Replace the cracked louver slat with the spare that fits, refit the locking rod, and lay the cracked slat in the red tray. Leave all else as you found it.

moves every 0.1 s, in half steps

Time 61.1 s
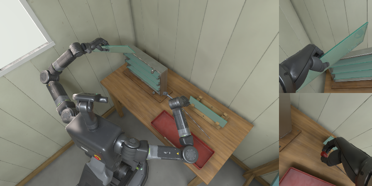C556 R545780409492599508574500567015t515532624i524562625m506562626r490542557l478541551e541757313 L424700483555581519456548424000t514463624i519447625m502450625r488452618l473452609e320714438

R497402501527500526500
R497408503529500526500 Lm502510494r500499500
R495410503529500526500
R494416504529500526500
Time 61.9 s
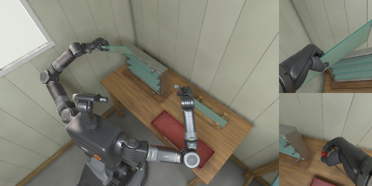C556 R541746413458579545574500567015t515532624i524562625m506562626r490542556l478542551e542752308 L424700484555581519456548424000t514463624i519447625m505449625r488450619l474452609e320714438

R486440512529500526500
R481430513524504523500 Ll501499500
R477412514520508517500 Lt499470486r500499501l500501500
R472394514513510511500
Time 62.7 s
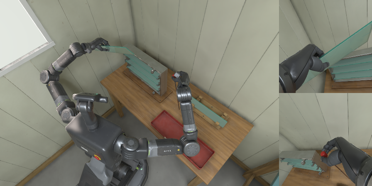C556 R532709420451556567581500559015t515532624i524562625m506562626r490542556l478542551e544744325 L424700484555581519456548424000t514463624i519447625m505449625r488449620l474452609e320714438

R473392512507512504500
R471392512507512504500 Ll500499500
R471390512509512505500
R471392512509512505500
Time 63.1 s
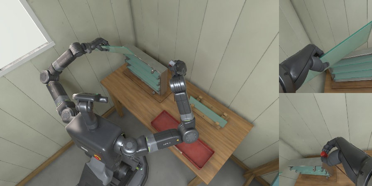C556 R526686424456551574586500552015t515532624i524562625m506562626r490542556l478542551e542731339 L424700484555581519456548424000t514463624i519447625m505449625r488449620l475451609e320714438

R471392512507512504500e476418549
R468392513508512502500
R467394519510514503500
R459402529511514506500 Lt501470486l498499500
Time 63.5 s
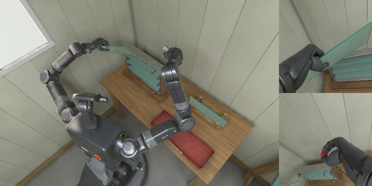C556 R520664427461546580590499544015t515532624i524562625m506562626r490542556l478542551e535714349 L424700483555581519456548424000t514463624i519447625m505449625r488449620l475451609e320714438

R450416543511514506500 Ll499500500
R442432557513514506500
R436454570513512506500
R436476574513510504500
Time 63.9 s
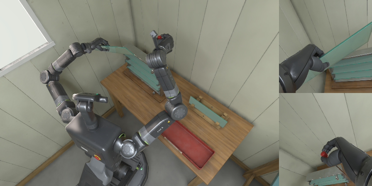C556 R509650439467538587593500535015t515532624i524562625m506562626r490542556l478542551e525702360 L423700484555581519456548424000t514463624i519447625m505449625r488449620l473451609e320714438

R442492569513510504500e461488544
R455500555511508504500
R469500536508506502500
R484500518
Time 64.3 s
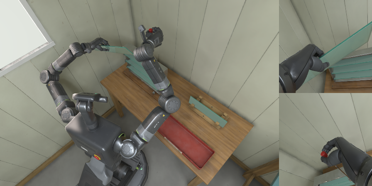C556 R499649452471531591595500530015t515532624i524562625m506562626r490542556l478542551e518701368 L423700484555581519456548424000t514463624i519447625m505449625r488449620l473451609e320714438

R492498504
hold
hold
Rt501519494i498490497r500501499
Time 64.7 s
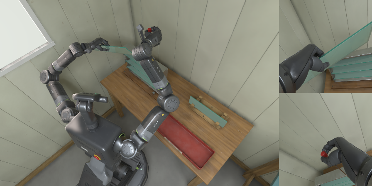C556 R498649453472530591595500530015t515532624i524562625m506562626r490542556l478542551e517700369 L423700484555581519456548424000t514463624i519447625m505449625r488449620l473451609e320714438

hold
hold
R501498496
hold
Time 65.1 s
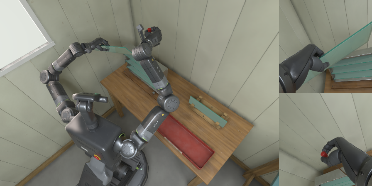C556 R498649454472531591595500530015t515531625i523562625m506562626r490543556l478542551e517700369 L423700484555581519456548424000t514463624i519447625m505449625r488449620l473451609e320714438

R502498494
hold
hold
hold
R500502494502500501500
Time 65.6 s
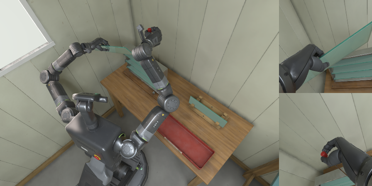C556 R498650453472530591595500530015t515531625i523562625m506562626r490543556l478542551e517701369 L423700484555581519456548424000t514463624i519447625m505449625r488449620l473451609e320714438

R500508494503500499500
R500514494503500497500
R500512494 Lt502470486m500511494
R500506494
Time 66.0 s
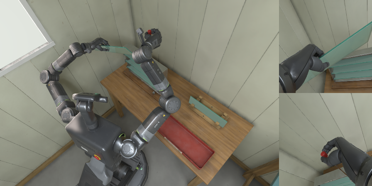C556 R498652453472529591595498530015t515531625i523562625m506562626r490543556l478542551e519703368 L423700484555581519456548424000t514463624i519447625m503449625r488449620l473451609e320714438

R499500496502500501500
Lm502508496
hold
hold
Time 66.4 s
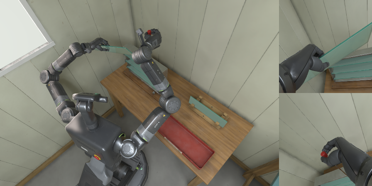C556 R498653453472529592595498530015t515531625i523562625m506562626r490543556l478542551e519704368 L423700484555581519456548424000t514463624i519447625m504449626r488449620l473451609e320714438

R503502499 Lm501510495
R501506503
R501512503
R499512497
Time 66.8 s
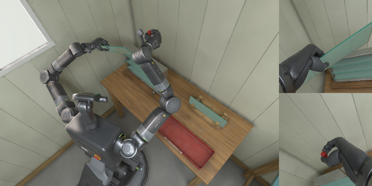C556 R498655454472529592595498530015t515531625i523562625m506562626r490543556l478542551e520705369 L423700484555581519456548424000t514463624i519447625m504449626r488449620l473451609e320714438

hold
R502500494
hold
R501498496
R501500496
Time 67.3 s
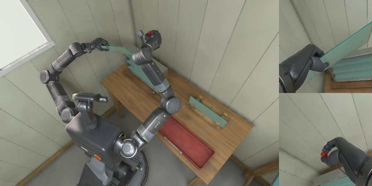C556 R498655454472529592595498530015t515531625i523562625m506562626r490543556l478542551e520706369 L423700484555581519456548424000t514463624i519447625m504449626r488449620l473451609e320714438

R499512496
R501528496
R502552494
R502570494e529550488
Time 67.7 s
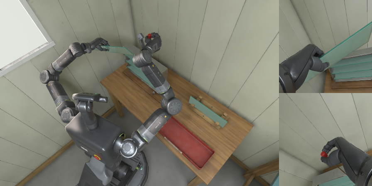C556 R498661454472529592595498530015t515531625i523562625m506562626r490543556l478542551e522711369 L423700484555581519456548424000t514463624i519447625m504449626r488449620l473451609e320714438

R500588494
R502594494
R500596494
R499600496e523568480
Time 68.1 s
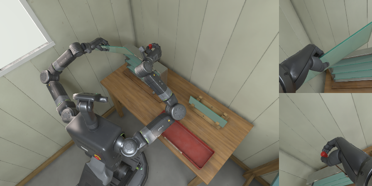C556 R498681454472528592595498530015t515531625i523562625m506562626r490543556l478542551e528724366 L423700484555581519456548424000t514463624i519447625m504449626r488449620l473451609e321714438

R499598496m500490496e519566479
R500596494e519566475
R502598494e514566475
R501598496e513564473
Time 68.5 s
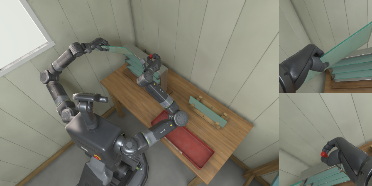C556 R498701453472528592595498530015t515531625i523562625m506562626r490543556l478542551e532738360 L423700484555581519456548424000t514463624i519447625m504449626r488449620l473451609e320714438

R501592496e511560474
R499582496e506552475
R502560494e502540480
R499542496e500528485
